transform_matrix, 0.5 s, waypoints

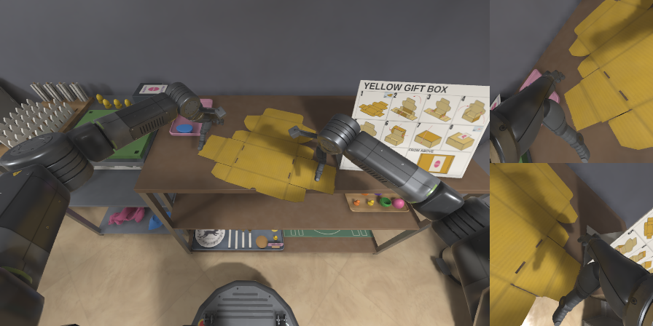R 504 -247 880, -14 -6 -99, 93 -35 -11, 96, tips 15 -36 106, 21 130 107, 4 130 108, -13 131 104, -31 124 85. L 620 127 891, -10 3 -99, -94 33 11, 96, tips 15 36 106, 21 -129 107, 4 -131 108, -13 -131 105, -31 -124 85. Base. Head 0 49. Camera 85 0 1395, 63 0 -77, 1 -100 0
right matrix: 0.338 0.931 -0.135 0.504 0.936 -0.348 -0.058 -0.247 -0.101 -0.107 -0.989 0.880; gripper: 0.096; thumb: 0.015 -0.036 0.106; index: 0.021 0.130 0.107; middle: 0.004 0.130 0.108; ring: -0.013 0.131 0.104; little: -0.031 0.124 0.085
left matrix: -0.330 -0.938 -0.104 0.620 -0.944 0.329 0.035 0.127 0.002 0.110 -0.994 0.891; gripper: 0.096; thumb: 0.015 0.036 0.106; index: 0.021 -0.129 0.107; middle: 0.004 -0.131 0.108; ring: -0.013 -0.131 0.105; little: -0.031 -0.124 0.085
base: 0.000 0.000 0.000
head: 0.006 0.854

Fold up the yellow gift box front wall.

right matrix: 0.338 0.931 -0.135 0.504 0.936 -0.348 -0.058 -0.248 -0.101 -0.106 -0.989 0.870; little: -0.031 0.125 0.083
left matrix: -0.347 -0.933 -0.096 0.635 -0.938 0.345 0.037 0.125 -0.001 0.103 -0.995 0.870; index: 0.021 -0.130 0.107; middle: 0.004 -0.130 0.108; ring: -0.013 -0.131 0.104; little: -0.031 -0.125 0.083
head: 0.004 0.852
